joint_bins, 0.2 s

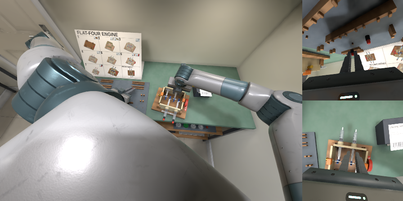R joints 72 -5 -104 91 -124 75 79, 514 184 105, 24 10 -97, 40 -92 0, 21. L joints 21 75 -102 125 -45 -73 127, 353 454 45, 80 17 -58, -21 98 0, 12. Torso joints 858. Base. Head 42 63. Camera 102 46 762, 34 30 -89, 66 -75 0

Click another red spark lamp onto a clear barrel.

128 128 128 128 128 128 128 42 140 133 135 137 151 141 115 0 128 128 128 128 128 128
